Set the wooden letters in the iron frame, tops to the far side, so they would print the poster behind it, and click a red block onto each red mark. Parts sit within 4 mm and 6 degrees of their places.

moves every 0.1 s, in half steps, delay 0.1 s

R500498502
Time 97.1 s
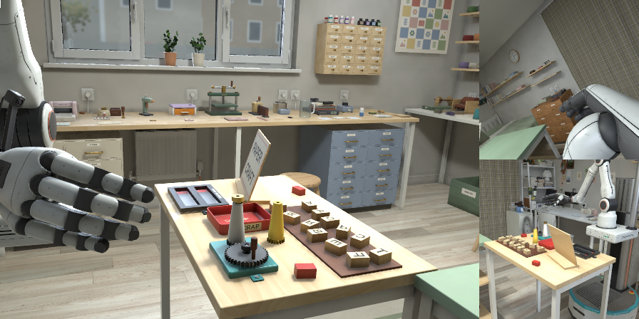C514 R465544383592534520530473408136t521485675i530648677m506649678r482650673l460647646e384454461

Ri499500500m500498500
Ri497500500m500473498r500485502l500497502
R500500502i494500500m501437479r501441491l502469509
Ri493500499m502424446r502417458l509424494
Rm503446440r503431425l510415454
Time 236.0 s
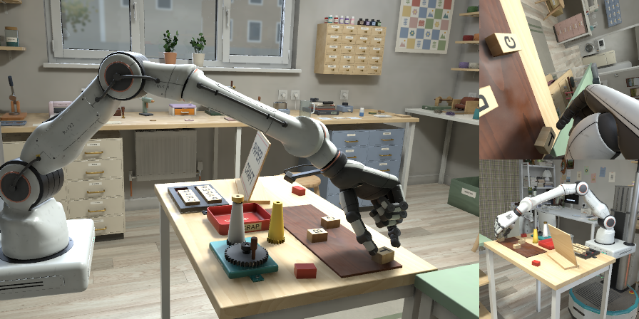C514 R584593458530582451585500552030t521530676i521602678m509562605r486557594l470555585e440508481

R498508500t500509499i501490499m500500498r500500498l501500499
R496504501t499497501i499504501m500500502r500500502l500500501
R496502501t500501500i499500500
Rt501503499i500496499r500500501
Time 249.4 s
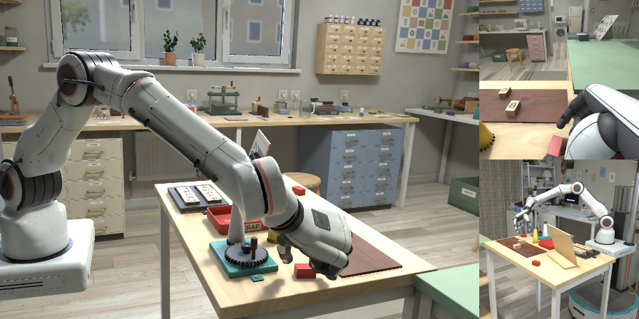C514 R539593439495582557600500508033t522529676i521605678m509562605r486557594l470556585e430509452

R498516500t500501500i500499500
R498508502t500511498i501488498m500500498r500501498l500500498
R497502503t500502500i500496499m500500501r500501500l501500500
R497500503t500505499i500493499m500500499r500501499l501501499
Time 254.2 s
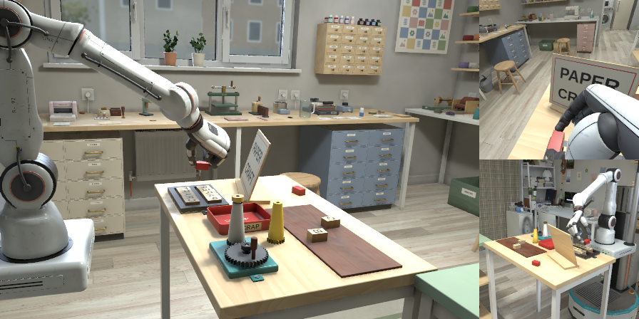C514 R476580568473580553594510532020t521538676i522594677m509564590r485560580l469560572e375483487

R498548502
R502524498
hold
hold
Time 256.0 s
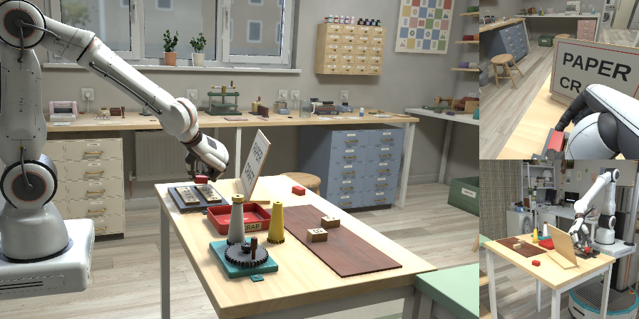C514 R476590569474584548594511532020t521538676i522594677m509564590r485560580l469560572e381483489

R500504502491498496500
R500506500496498499500
R500506498
R500508498
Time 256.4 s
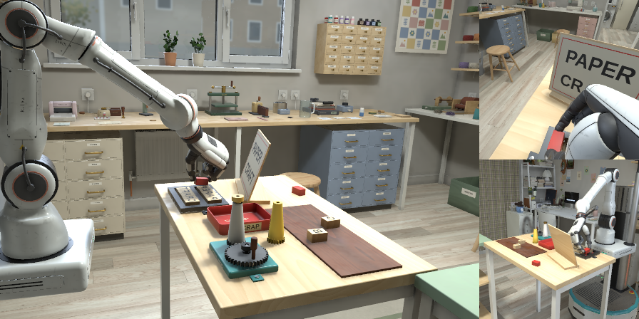C514 R476591570474587541594513532020t521538676i522594677m509564590r485560580l469560572e382483489

R500510498
R500510498
R502504500
R504502501
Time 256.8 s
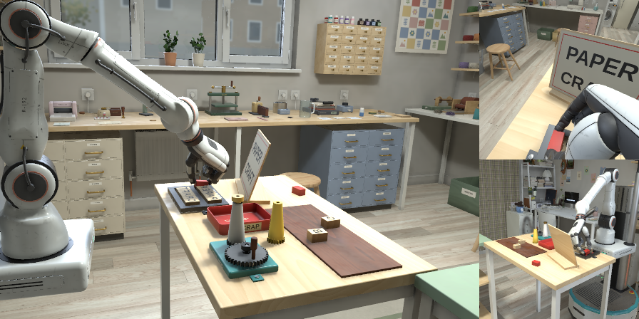C514 R476593570474587541594513532020t521538676i522594677m509564590r485560580l469560572e383483490

R502500502503500493500
R496502499504500489500
R493502497505500487500
R493502495505500487500
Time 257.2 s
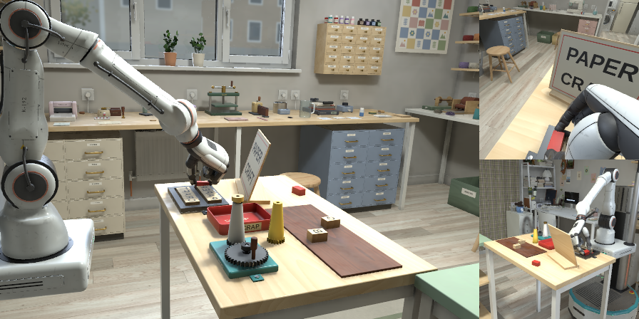C514 R476594570477588542594509533020t522538676i522594677m509564590r485560580l469560572e382483490

R495502495
R497502497502502498500
R500500498
hold
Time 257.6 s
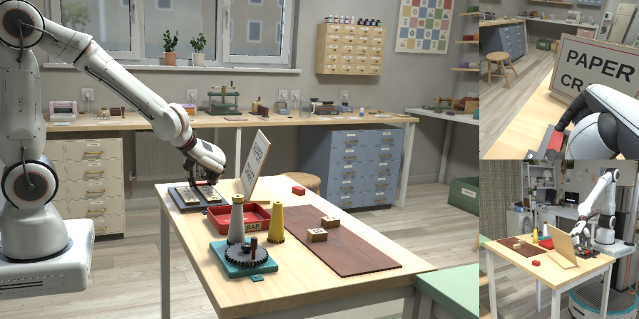C514 R476595569483588544595502532020t522538676i522594677m509564590r485560580l469560572e380483488

hold
R500500498t501521494i503480494m500500499
R500502498t500509498i501492498m500500499
Rt500499500i500501500m500500501
R500500500m500500501
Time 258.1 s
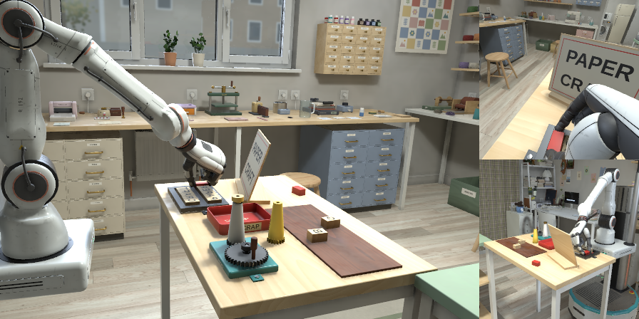C514 R476595569483588544595502532020t521538676i522594677m509564589r485560580l469560572e380483488

Rt501499500i500502500
R500498500t501499500i500503500
Rt500499500
hold
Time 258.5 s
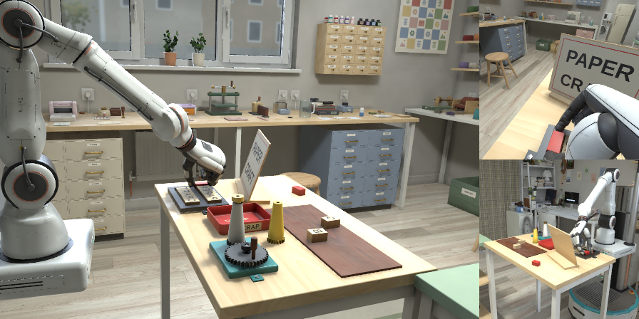C514 R476595569483588544595502532024t522535676i522596677m509564590r485560580l469560572e380483488

Rt500498500i500502500m500498506r500497504l500499502
Rm500499508r501495505l501496504
R500496498i500502501m500500508r501498508l501497507
R500484498m500499508r501500506l500499504
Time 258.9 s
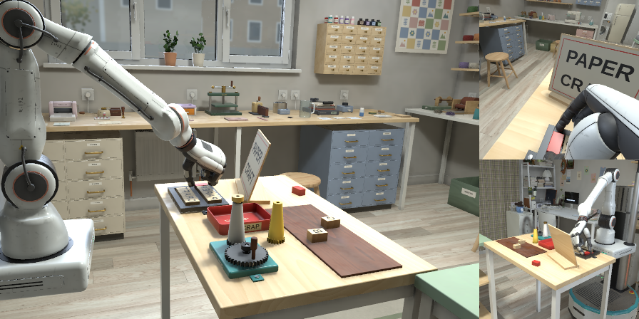C514 R476595570483588544595502532026t522533676i522599677m509562595r486557583l469558574e380483488

R502472500498498498500t500499501m500500503r500500504l501500502
R505472505491498498500m500500503r499500503l501500502
R510480510487500495500m500500503r499500503
R513488511484500491500m500500503r500500503l500500502
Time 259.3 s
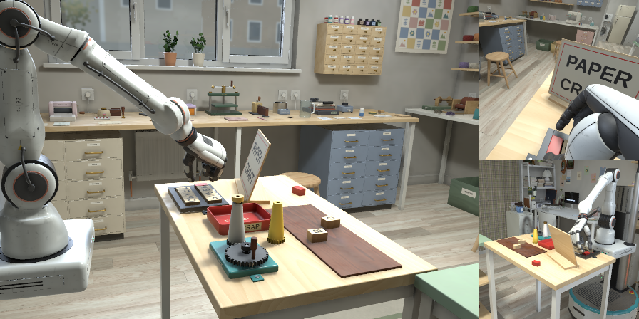C514 R476591570484589542594502533028t521532677i522601678m509562601r486556589l470556579e378483488

R515492511484498491500m499500503r500500503l500500502
R513496511482498494500l500500502
R513498511482500492500m500500501l500500502
R515498511484500491500l500500502
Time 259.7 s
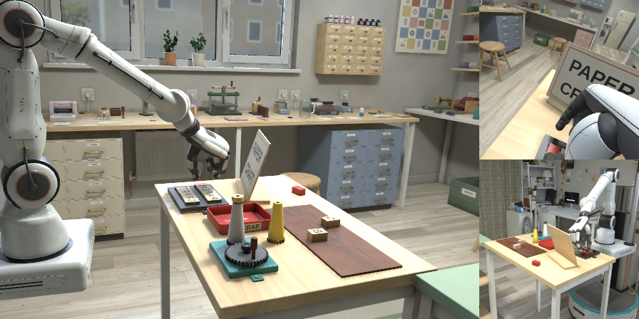C514 R480589572488595530594502533028t521532677i522601678m509562605r486557593l469556582e380483489

R515500511484498491500
R510510508486498493500l501499501
R508512506490500494500l501499501
R502508502
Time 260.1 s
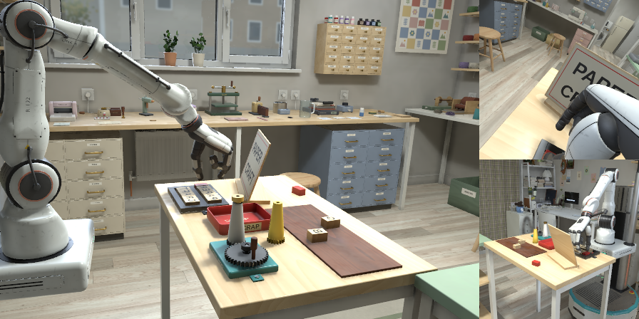C514 R483590574493598518594500534028t522532677i522601678m509562605r486557593l469556584e383483491

hold
hold
R500498498
R500500498
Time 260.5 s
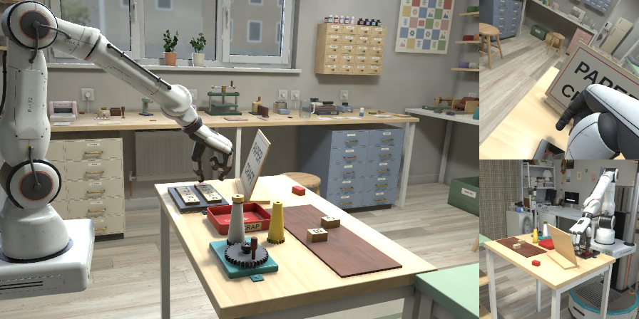C514 R484591574495598517594500534028t522532677i522601678m509562605r486557593l470555584e384483492

R500504498
R500508498
R500510498500502500500
R499514496
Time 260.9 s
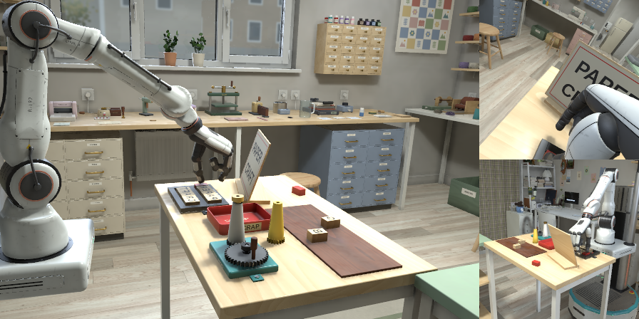C514 R484592574494598517594500533028t522532677i522601678m509562605r486557593l470555584e384483492

R498518498
R498522498i499500500
R499526496
R499532496
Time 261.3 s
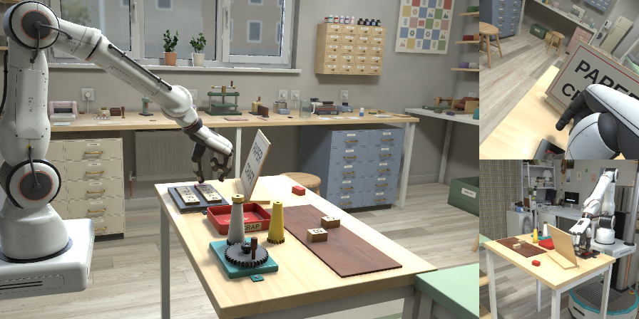C514 R484592575494598516594500533028t521532676i521601678m509562605r486557593l470555584e385483493

R499536496t499500500
R497538497
R499542496
R499546494
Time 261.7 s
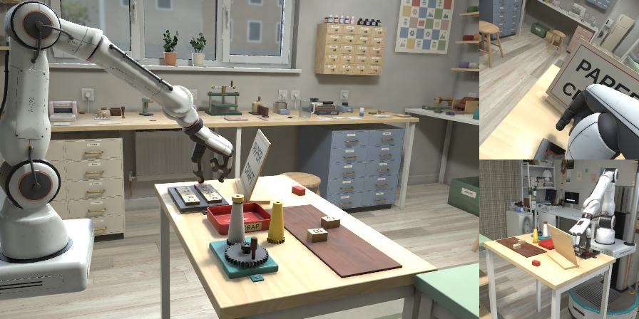C514 R483593575493598516594502533028t520532676i521601678m509562605r486557593l470555584e386483493

R502500500500500500500
R502500500t502500502
hold
hold
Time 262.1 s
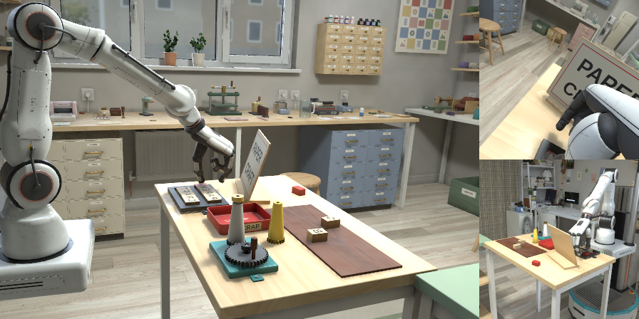C514 R484593575491598515594504533028t521532677i521601678m509562605r486557593l470555584e386483494

Rt501500500
hold
hold
R498492498
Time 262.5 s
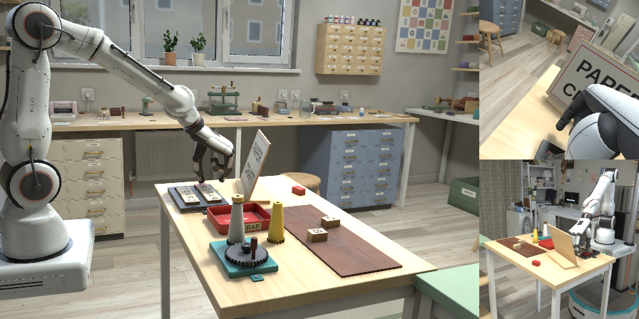C514 R484592575492598516594502533028t521532677i521601678m509562605r486557593l470555584e386483493

R498480498
R500470498
R500470498
hold
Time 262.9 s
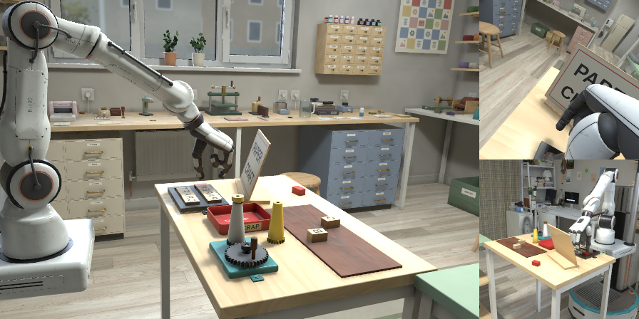C514 R484588575493598516594502533028t522532677i521601678m509562605r486557593l470555584e384483492

R500492500
hold
hold
R500490498t500498500i500502500
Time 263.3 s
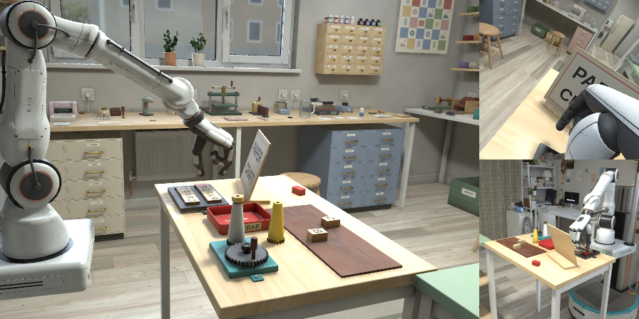C514 R484587575493598516594502533028t522532677i521601678m509562605r486557593l470555584e384483492

R500480498t500496500i500504500
R500466498
R502452498500498500500
R506426499498496500500
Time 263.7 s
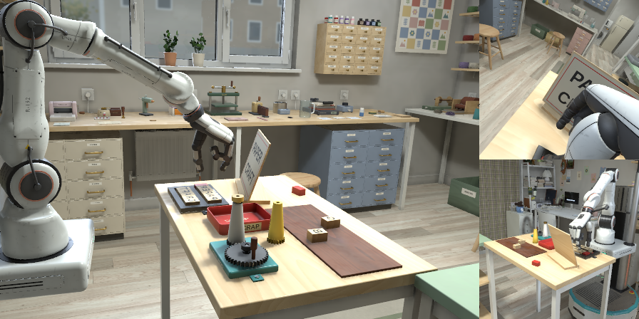C514 R484582575493598516594502533033t521529677i521605678m509562605r486557593l470555584e382483491

R510402500496492499500
R519386502495486497500
R529386500493480497500
R541390501488470494500
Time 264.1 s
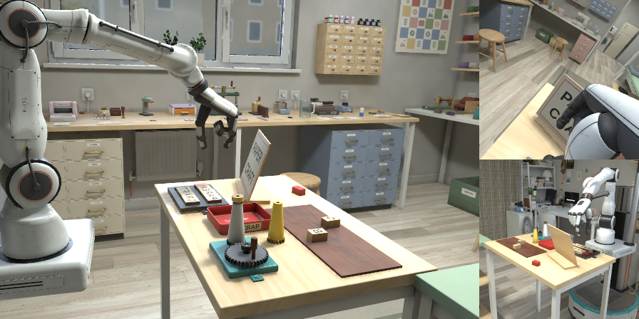C514 R487561575493599513592501540034t521528677i521605678m509562605r486557593l470555584e380483489

R552398503486462493500
R558418503486458491500
R562436502487456487500
R566452502486452485500
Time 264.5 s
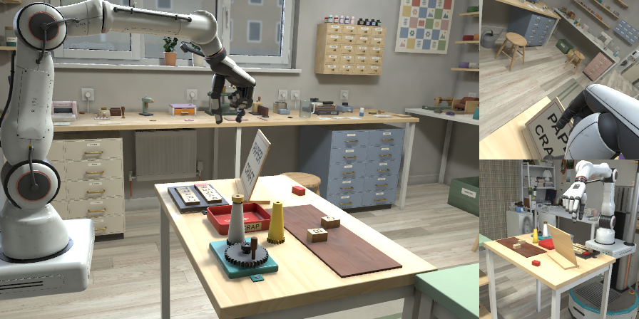C514 R499540575498600500577501564034t521528677i521605678m509562605r486557593l470555584e389484494

R566466502488450484500
R568480501490450482500
R569488499491450479500
R567496497493450479500
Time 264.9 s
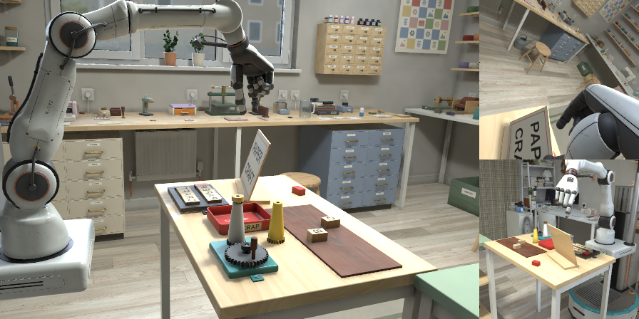C514 R514534575512599492548501588034t521528677i521605678m509562605r486557593l470555584e403487501

R567502495495450479500
R569510495497448476500
R567518495499450478500
R568530493501450477500
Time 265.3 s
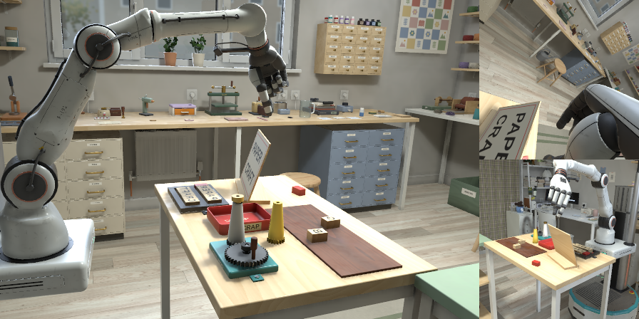C514 R530535575531595496511501599034t521528677i521605678m509562605r486557593l470555584e417493505

R566540491503452477500
R564558492505452478500
R562576492506454480500
R556594492507460484500
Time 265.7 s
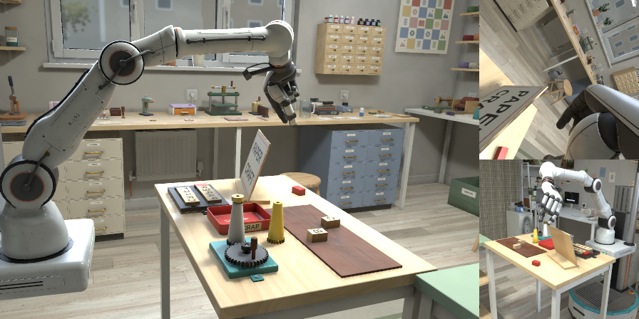C514 R545545574545589512474501597034t521528677i521605678m509562605r486557593l470555584e431502505

R546604494507468486500
R534612495506476488500
R523618495504482491500
R514614497503488495500
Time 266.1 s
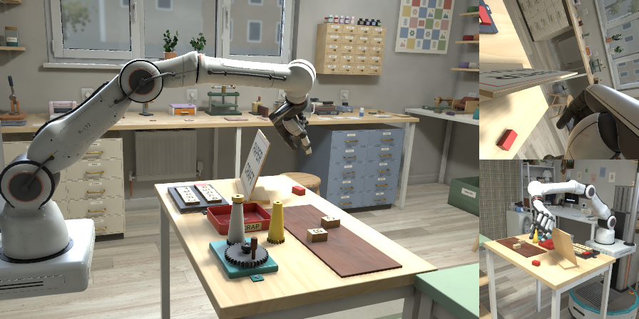C514 R555568574549583526453500588034t521528677i521605678m509562605r486557593l470555584e442512505

R508606498502494498500
R503584497502496498500
R500554498
R498526498
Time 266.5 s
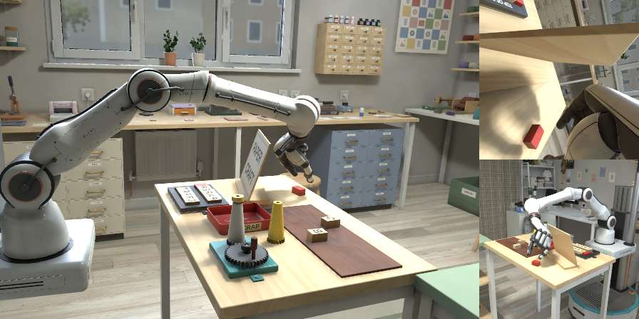C514 R557589574549582530448500586034t521528677i521605678m509562605r486557593l470555584e447517505

hold
R498496498
hold
hold
hold
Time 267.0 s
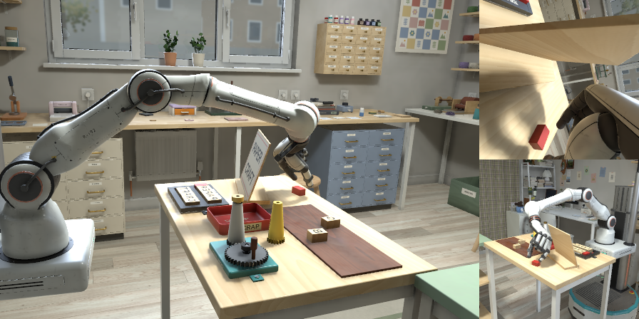C514 R557591574549582530448500586034t521528677i521605678m509562605r486557593l470555584e447518505

R495508497
R493518495500498500500t500504500i500496500
R492524494t500506499i500495499
R492520494t500514498i501487498m500500497r500501497l500501497
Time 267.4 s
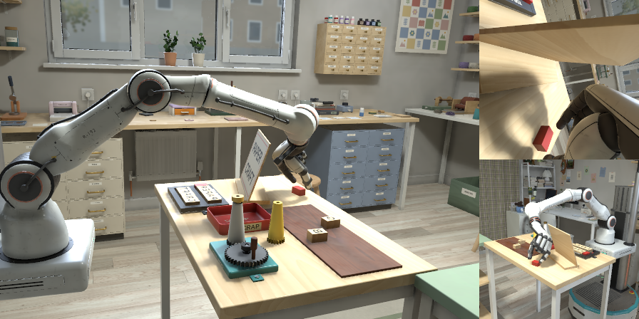C514 R556594574549582530448500585031t522530677i521603678m509562605r486557593l470555584e447518505

R493512495t500501500i500499500m500500501r500501500l500501500
R495506497m500500501r500500501l500500501
R495504497t500494501
R495502497t500501500i500498500
